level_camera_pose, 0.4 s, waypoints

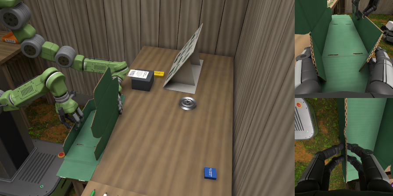R -327 796 817, 20 98 -4, 96 -20 -19, 0, tips 18 -6 146, 18 7 146, -18 7 147, -18 -6 145. L -209 831 982, -25 42 -87, -96 0 28, 126, tips 19 81 143, 18 -76 145, -18 -73 147, -18 75 146. Base. Camera 1640, 0 61 79, 100 0 0
R418699454520598496596480481000t500500500i500500500m500500500r500500500 L448708495475542413404500528126t500500500i500500500m500500500r500500500 B500500500

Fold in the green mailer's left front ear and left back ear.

R417699456519598495595480477000t500512495i500482491m500479489r500516492 L447709495475541412404501527126t500503498i500498499m500498499r500503499
